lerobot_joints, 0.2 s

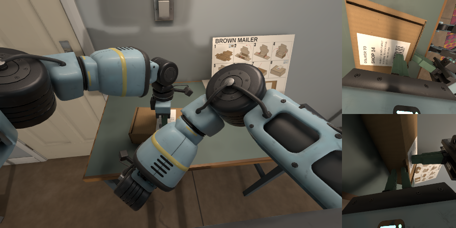R joints 118 -12 -128 104 47 -109 53, 468 -13 52, 83 -39 -41, 41 -6 91, 13. L joints 124 -1 -114 64 118 -79 -40, 527 -22 83, -17 1 -99, -98 13 17, 0. Torso joints 418. Base. Head -6 47. Camera 187 -9 505, 68 -7 -73, -11 -99 0
{"right_j1.pos": 118.4, "right_j2.pos": -12.3, "right_j3.pos": -127.9, "right_j4.pos": 103.9, "right_j5.pos": 47.2, "right_j6.pos": -109.0, "right_j7.pos": 53.0, "right_grip.pos": 12, "left_j1.pos": 124.2, "left_j2.pos": -1.2, "left_j3.pos": -114.0, "left_j4.pos": 63.7, "left_j5.pos": 117.5, "left_j6.pos": -78.6, "left_j7.pos": -39.8, "left_grip.pos": 0, "t1.pos": 418.0, "forward.pos": 0.0, "left.pos": 0.0, "turn_left.pos": 0.0, "pan.pos": -6.2, "tilt.pos": 47.0}

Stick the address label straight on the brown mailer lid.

{"right_j1.pos": 118.7, "right_j2.pos": -12.1, "right_j3.pos": -128.0, "right_j4.pos": 103.7, "right_j5.pos": 47.0, "right_j6.pos": -108.7, "right_j7.pos": 52.8, "right_grip.pos": 12, "left_j1.pos": 123.8, "left_j2.pos": 0.0, "left_j3.pos": -113.8, "left_j4.pos": 66.7, "left_j5.pos": 118.2, "left_j6.pos": -78.9, "left_j7.pos": -38.4, "left_grip.pos": 0, "t1.pos": 417.6, "forward.pos": -0.1, "left.pos": 0.1, "turn_left.pos": 0.0, "pan.pos": -6.2, "tilt.pos": 47.0}
